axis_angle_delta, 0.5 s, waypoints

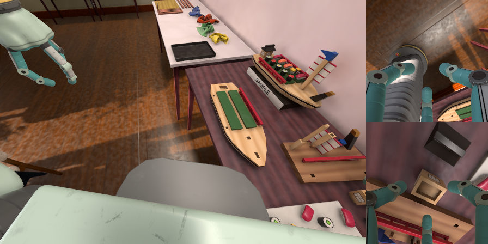R 250 -645 90, 1 0 -100, -14 99 0, 73, tips 0 -44 147, 39 23 147, -39 23 147. L 370 393 359, 0 -1 -100, 96 29 0, 46, tips 0 31 146, 26 -15 147, -27 -15 147. Base. Camera 96 9 586, 58 8 -81, 14 -99 0

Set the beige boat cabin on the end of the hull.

right position: 0.0 0.1 -2.3; thumb: 0.0 0.0 0.0; index: 0.0 0.0 0.0; middle: 0.0 0.0 0.0
left position: 0.0 0.0 0.0; gripper: 4.6; thumb: 0.0 0.0 0.1; index: 0.1 0.0 0.0; middle: 0.0 0.0 0.0
base: 0.0 0.0 0.0
